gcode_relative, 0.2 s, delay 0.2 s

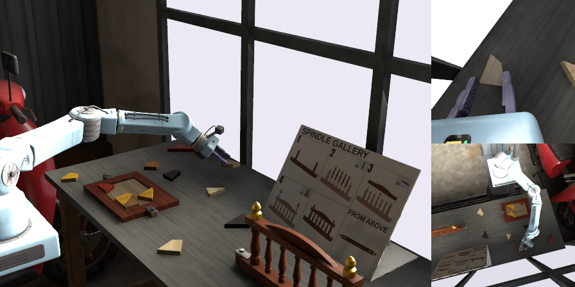R 826 16 58, 53 -57 -62, -73 -68 0, 44. Base. Camera -261 -1470 842, 54 76 -36, 81 -58 -1

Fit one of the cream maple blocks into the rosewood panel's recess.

G91 G1 X-12.9 Y-0.3 Z1.8 A-0.6 B-0.5 C5.5 S37.3
